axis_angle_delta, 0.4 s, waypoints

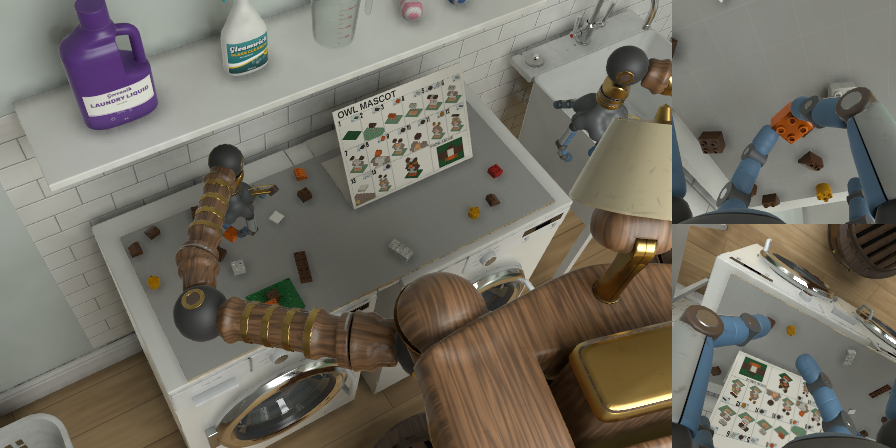R 531 -318 384, 0 0 -100, 0 100 0, 44, tips 0 -32 179, 146 0 158, 0 32 179, -146 0 158. L 693 511 92, 1 1 -100, -73 -68 -1, 25, tips 0 23 178, 129 0 170, 0 -22 178, -129 0 170. Base. Camera -360 587 1674, 53 -18 -83, -25 -97 5

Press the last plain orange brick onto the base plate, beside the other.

right position: 0.0 0.0 0.0; rotation: -0.34 -0.94 -0.01 0.1; gripper: 4.3; thumb: 0.0 0.0 0.0; index: 0.1 0.0 -0.1; middle: 0.0 0.0 0.0; ring: -0.1 0.0 -0.1
left position: -10.2 -5.1 0.8; rotation: 0.01 0.02 -1.00 15.3; gripper: 1.0; thumb: 0.0 -2.2 -1.3; index: -0.9 0.0 0.5; middle: 0.0 3.1 -2.0; ring: 1.3 0.0 0.6
base: 0.0 0.0 0.0
